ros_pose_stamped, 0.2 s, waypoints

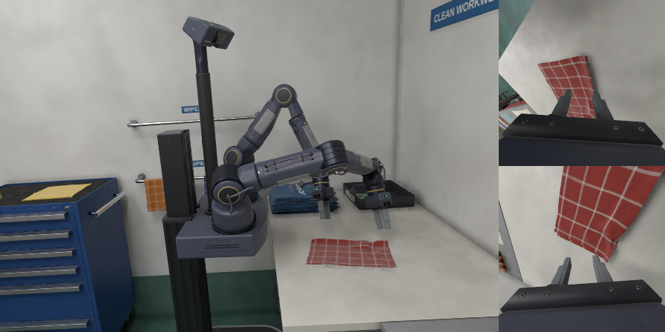R 608 -62 897, 12 -36 -92, -22 90 -38, 41. L 410 40 906, 3 -43 -90, 53 77 -34, 41. Base. Camera 199 -1237 1420, -6 97 -22, 100 5 -7
right_pose: {position: {x: 0.6079, y: -0.0622, z: 0.8971}, orientation: {x: -0.120, y: 0.973, z: -0.192, w: 0.040}}
right_gripper: {position: 0.0410}
left_pose: {position: {x: 0.4098, y: 0.0397, z: 0.9057}, orientation: {x: 0.266, y: 0.939, z: -0.205, w: 0.077}}
left_gripper: {position: 0.0408}
base: {forward: 0.0000, left: 0.0000, turn_left: 0.000}

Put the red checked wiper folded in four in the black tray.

right_pose: {position: {x: 0.6110, y: -0.0855, z: 0.9000}, orientation: {x: -0.181, y: 0.971, z: -0.155, w: 0.029}}
right_gripper: {position: 0.0425}
left_pose: {position: {x: 0.4353, y: 0.0437, z: 0.9095}, orientation: {x: 0.337, y: 0.923, z: -0.168, w: 0.078}}
left_gripper: {position: 0.0423}
